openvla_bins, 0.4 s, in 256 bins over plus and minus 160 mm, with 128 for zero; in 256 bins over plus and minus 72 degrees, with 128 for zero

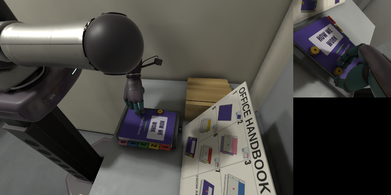R -22 44 679, 13 68 72, -6 73 -68, 26, tips 15 27 124, 24 68 126, 6 67 125, -10 40 66, -22 39 59. Base. Camera 586, -13 -68 -72

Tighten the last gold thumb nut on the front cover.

129 130 129 128 128 128 32 128 133 128 128 119 127 128 122 128 128 128 128 128 128 128 128 128 128
